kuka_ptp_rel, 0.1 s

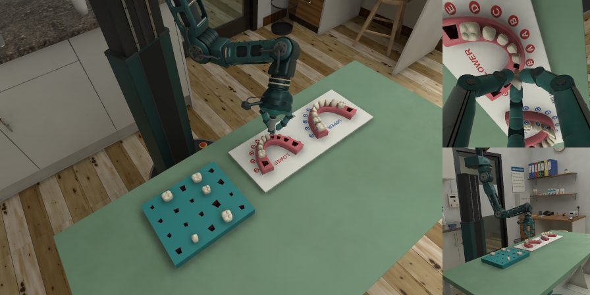R joints -6 11 96 -40 -97 -108, 458 -27 85, 0 0 -100, -27 96 0, 10, tips 0 -13 152, 12 7 152, -12 7 152. Torso joints 806. Base. Camera 702 -605 776, -39 48 -78, 83 56 -7

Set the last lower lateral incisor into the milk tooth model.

PTP_REL {A1 0.02, A2 -0.10, A3 -1.27, A4 0.08, A5 1.07, A6 0.85}
GRIP(0.0)
